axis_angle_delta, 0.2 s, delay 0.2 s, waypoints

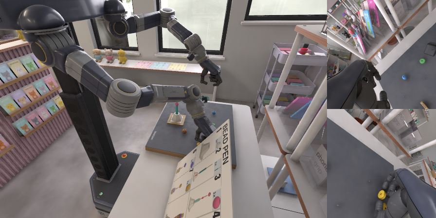R 613 -123 25, -10 -24 -97, 93 -38 0, 17, tips 17 25 106, 17 70 108, 7 43 74, -10 40 66, -22 39 60. L 596 172 167, 0 0 -100, -98 17 0, 15, tips 17 -26 106, 17 -69 108, 6 -43 74, -10 -41 66, -22 -39 59. Base. Camera 602 -642 577, -26 78 -58, 96 29 -4

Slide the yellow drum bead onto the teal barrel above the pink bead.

right position: 0.0 0.0 0.0; rotation: 0.44 -0.62 0.65 0.1; gripper: 1.0; thumb: 0.1 0.5 0.0; index: 0.0 -0.4 0.0; middle: 0.0 0.0 0.0; ring: 0.0 0.0 -0.1; little: 0.0 0.0 0.0
left position: 0.0 0.1 0.0; rotation: -0.57 0.82 -0.04 0.3; gripper: 1.5; thumb: 0.0 0.0 0.0; index: 0.0 0.1 0.0; middle: 0.0 0.0 0.0; ring: 0.0 0.1 -0.1; little: 0.0 0.0 0.0
base: 0.0 0.1 0.0
